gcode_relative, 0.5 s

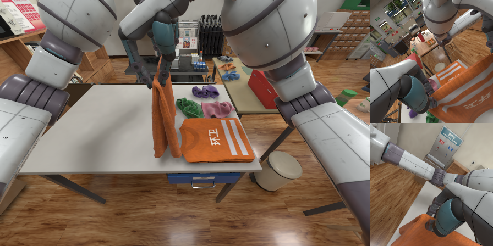R 517 76 1213, 0 1 -100, 0 100 1, 4, tips 21 42 153, 32 67 155, 6 66 155. L 736 74 1212, 0 2 -100, 1 100 2, 3, tips 19 -41 154, 25 -66 155, 4 -63 155. Base. Head 0 46. Camera 228 1 1355, 70 0 -72, 0 -100 0

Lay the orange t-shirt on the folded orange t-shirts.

T1 G91 G1 X1.1 Y-22.5 Z-40.1 A3.1 B-0.1 C0.2 S0.0
T2 G91 G1 X-0.1 Y-22.7 Z-40.0 A3.1 B0.0 C0.0 S0.0
